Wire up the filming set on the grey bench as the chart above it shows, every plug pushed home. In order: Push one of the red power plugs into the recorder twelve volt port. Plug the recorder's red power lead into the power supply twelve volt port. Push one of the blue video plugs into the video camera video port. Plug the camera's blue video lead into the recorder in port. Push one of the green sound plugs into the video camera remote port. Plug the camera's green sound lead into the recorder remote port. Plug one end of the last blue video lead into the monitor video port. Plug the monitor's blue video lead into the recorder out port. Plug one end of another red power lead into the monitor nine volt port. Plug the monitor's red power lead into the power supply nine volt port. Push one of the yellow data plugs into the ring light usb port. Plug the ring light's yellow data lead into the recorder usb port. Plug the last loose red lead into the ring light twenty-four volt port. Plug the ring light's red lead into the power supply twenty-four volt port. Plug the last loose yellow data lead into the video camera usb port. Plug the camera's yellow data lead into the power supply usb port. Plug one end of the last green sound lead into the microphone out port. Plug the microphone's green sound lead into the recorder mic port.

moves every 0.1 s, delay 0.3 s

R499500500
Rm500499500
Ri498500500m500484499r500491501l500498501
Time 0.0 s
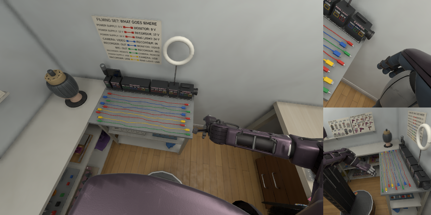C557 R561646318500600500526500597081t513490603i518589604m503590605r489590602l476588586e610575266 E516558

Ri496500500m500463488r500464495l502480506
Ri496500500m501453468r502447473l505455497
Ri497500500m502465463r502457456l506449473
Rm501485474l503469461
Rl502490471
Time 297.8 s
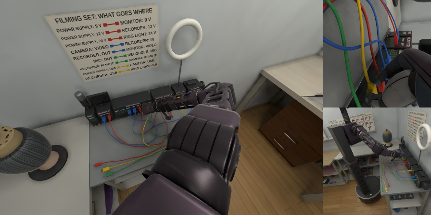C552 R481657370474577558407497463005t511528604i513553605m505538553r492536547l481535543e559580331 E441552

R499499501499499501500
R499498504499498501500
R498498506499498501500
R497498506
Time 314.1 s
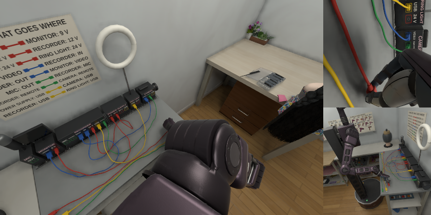C552 R521664350538577552421497561001t511529605i514549606m505537556r492533551l483533546e573607277 E441552

R490471495500481500500t502511497i501490497r500501500l500501500
R486475500500480500500t502512496i501488496r500501499
R482482505500480500500t502513496i502487495m500500499l500501499
R478489510500480500500t502509498i502490497r500501499
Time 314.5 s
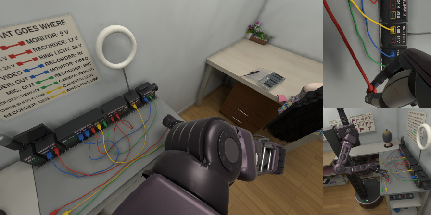C552 R518650347524577560409497540002t511529605i513550606m505538554r492534549l482534544e584594284 E441552

R476494515500481500500i502491498m500500501r500501500
R473498519500481500500l500500501
R472500520500480500500i501491497r500500501
R471501520500480500500
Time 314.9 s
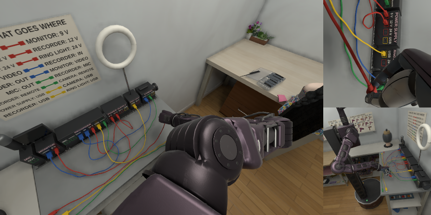C552 R510644350506576564401497512002t512529605i513550606m506538554r492535548l482535544e587582298 E441552

R471501520500480500500t501511497i501489496
R471501521500481500500t501512496i501488496r500500499
R472501521500481500500t502513496i502487496m500500499l500500499
R472502521500481500500t502514495i503486495m500500498r500501498
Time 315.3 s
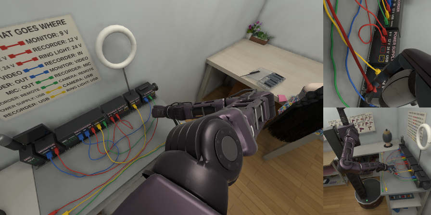C552 R498644358487576563401497483002t512529605i513550606m506538555r492535549l482535545e580574316 E441552

R474504520500482500500t502515495i503484494
R478507519500484500500l500500499
R481509518500486500500e473511512
R483514517500487500500e474523506
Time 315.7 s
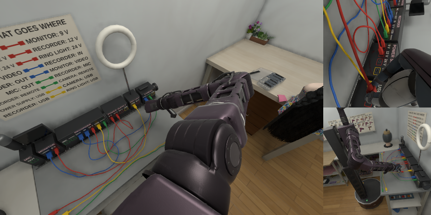C552 R487645366472576558408497460002t512529605i514550606m506538554r492535548l482535544e567569331 E441552

R484522516500488499500e472532501
R485522515500491499500e471531500
R487516512499495500500
R491508508500497500500
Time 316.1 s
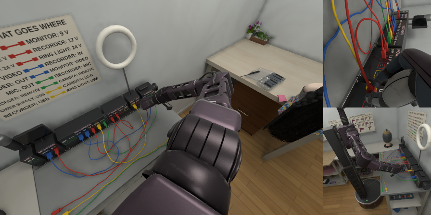C552 R478649374460576551419497441002t511529605i514549606m506538553r492536547l481535543e555573337 E441552

R496502503t502513496i501487495m500500499
Rt502509498i500490497
R500499499500501500500t502508498i501491497m500500501r500500501l501500501
Rm500500502r500499502
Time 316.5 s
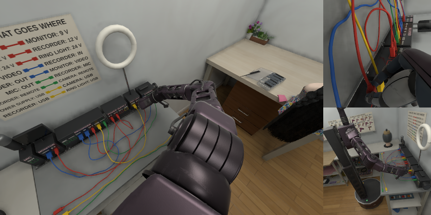C552 R473656379456577547425497434002t511529605i514549606m506538553r492536547l481535543e545583336 E441552

Rm500499503l501500502
hold
hold
hold
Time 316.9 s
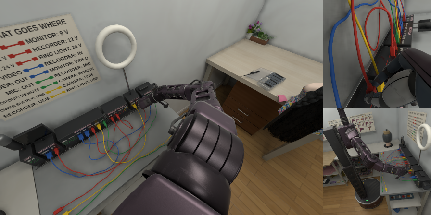C552 R473656379456577547425497434002t512528605i513549606m506538554r492536548l482535544e545583337 E441552

R501499498
hold
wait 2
R498499503499498500500
R496498505498497500500
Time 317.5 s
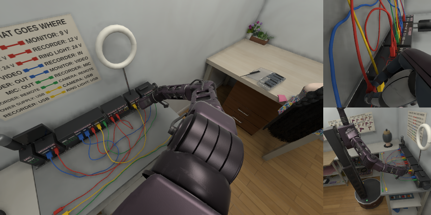C552 R473656379456577547425497434002t512528605i513549606m506537556r492535549l482535545e545583337 E441552

R495498505
R496499504500499499500
R497499503
R497499502500500500500
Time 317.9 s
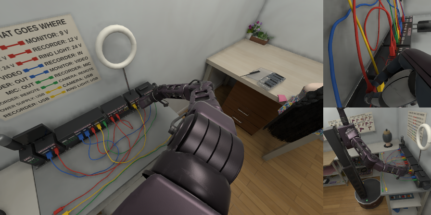C552 R472656380455577545426496432002t512528605i513549606m506537556r492535549l482535545e543583337 E441552

Rt499510497l500499500
Rt499511497i501490497
Rt499512496i501488496m500501499l500500499
Rt499513496i502487496m500501498r499501498
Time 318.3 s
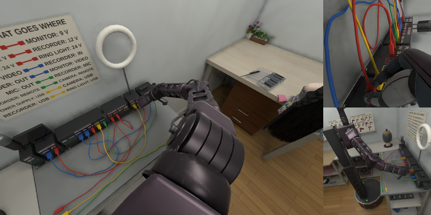C552 R471656382455578544427496432002t513528606i514549606m506537556r492535549l482535545e541584338 E441552

Rt500514495i503486495l500501499
R498500502t500522491i504478490
R497500503t502531485i505469483
R496500504i505469483l500500499
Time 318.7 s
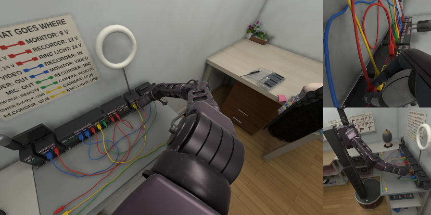C552 R471656382455578544427496432002t513529605i513550606m506537555r492535549l482534545e540584338 E441552

R495499505t502531485m500500499
R495499505
hold
hold
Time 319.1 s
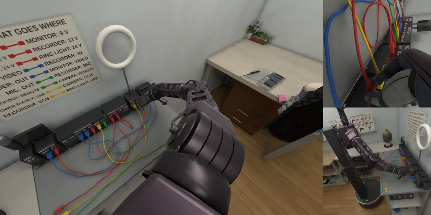C552 R471656382455578544427496432001t513530605i514549606m506538554r491536548l482535544e539584338 E441552

R496499505t503534482i507467480
Rt503536480i507465477
R495500505i507464477
R495500506
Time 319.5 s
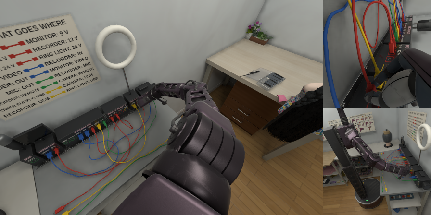C552 R470656383455578544427496432001t513530605i514549606m506538553r491536547l482535543e538585338 E441552

R495500506
R494499507
hold
R494500507t504536479i507464477
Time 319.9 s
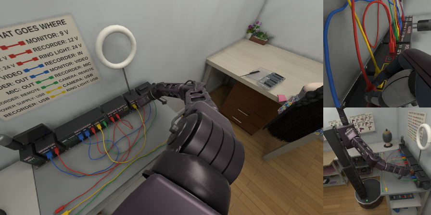C552 R470656384455578543427496431000t513530605i514549606m506538553r491536547l482535543e537585338 E441552

hold
hold
hold
hold
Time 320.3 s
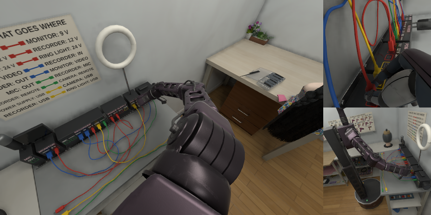C552 R470656384455578543427496432000t514531605i514549606m506538553r491536547l482535543e536585338 E441552

hold
R495500505
hold
R495500506
R495500506
Rt502534480
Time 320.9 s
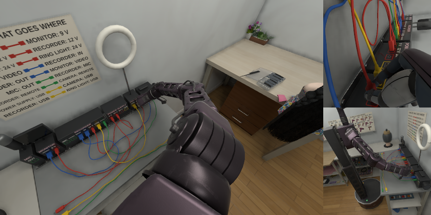C552 R469656385455578543427496431000t515532604i514550606m506538553r491536547l482535543e536586338 E441552

hold
hold
R497500501
R499499497t500526487i505470484
Rt500510497i502489497
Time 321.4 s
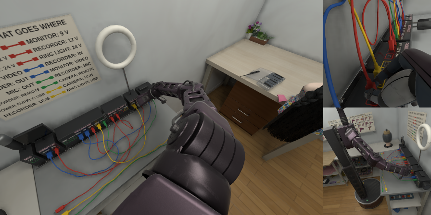C552 R469656385455578543427496431000t516532604i514551606m506538553r491536547l482535543e535586338 E441552

Rt501500500i500501500
Rt501498500i500504500
Rt500496499i499505499
R499500498t498494499i499505499m500498503r500500501l500500501
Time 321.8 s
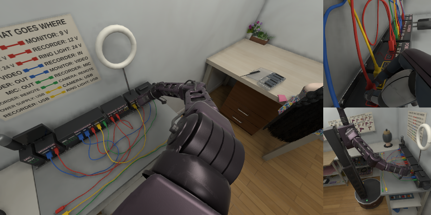C552 R470656384455578544427496432001t515531605i514550606m506538553r491536547l482535543e538585337 E441552

Rt497495499i499502499m500498506r500498505l501498505
Rt497497500i499499500m500499506l500499503
R500498499t499500501m500500505r500499502l501498503
R502493497m500501503r500500502l501499502
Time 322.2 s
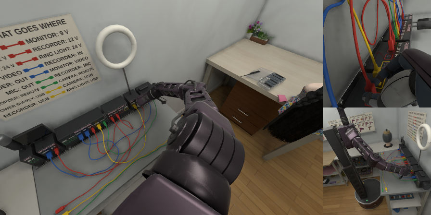C552 R470656384455578544427496432006t516527604i514555606m506538553r491536548l482535543e538585337 E441552

R504487494t500501500m499501503l501499502
R509479487
R512474479t499498500i500502500r500500502l500500501
R506471469l500500501
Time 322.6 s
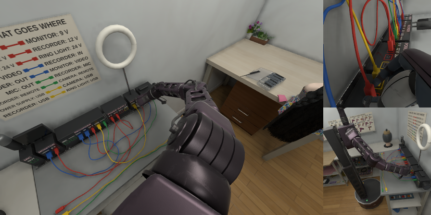C552 R470656383455578544427496432009t513524605i512555606m506536560r491534552l482533547e539584338 E441552

R496471461t500498500
R489471456t500499500r500500501
R485473455l500501501
R486478461
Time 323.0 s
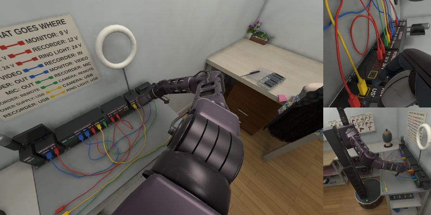C552 R473645375455578545427497432011t512523605i513556606m505537562r491534554l482532549e551572339 E441552

R488483470
R490485474
R491487477
R492490483
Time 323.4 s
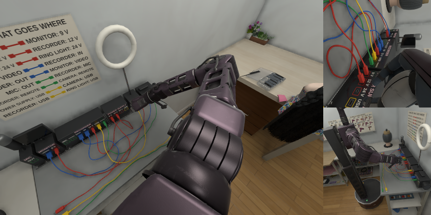C552 R469634358455578545426497432012t512522605i513556606m505537562r491534555l482533550e555559341 E441552

R493493487
R494494488e499498502
R494495488e504506500
R496491489
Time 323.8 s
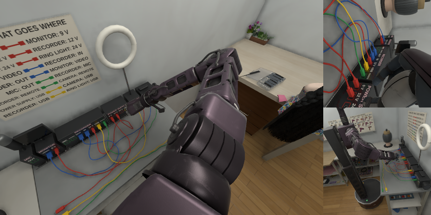C552 R467630349455577544427496432012t512522605i513556606m505537562r491534555l482533550e555556342 E441552

R496488491
hold
hold
hold
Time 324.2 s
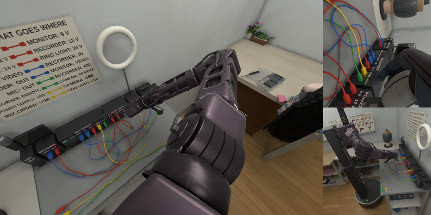C552 R465628345455578543428496431012t512522605i513556606m505537562r491534555l482533550e555556341 E441552

hold
hold
hold
R499500497
hold
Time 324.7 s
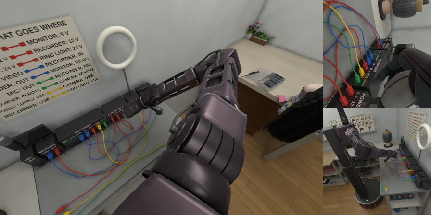C552 R464627344455578544427496432012t512522605i513556606m505537562r491534555l482533550e555556341 E441552

hold
hold
hold
R497501495498500501500
